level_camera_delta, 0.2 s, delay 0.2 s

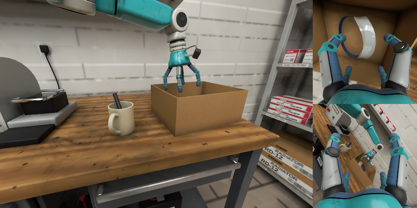R 200 -128 74, -71 7 71, 70 -6 71, 126, tips 0 -73 123, 72 0 123, 0 72 123, -72 0 123. L 100 87 471, 17 99 0, -27 4 -96, 108, tips 0 61 123, 60 0 123, 0 -61 123, -61 0 123. Camera 227, 0 33 94, 100 0 0

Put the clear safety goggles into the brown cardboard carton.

R500500500 L495411501500500501499t500500500i500500500m500500500r500500500
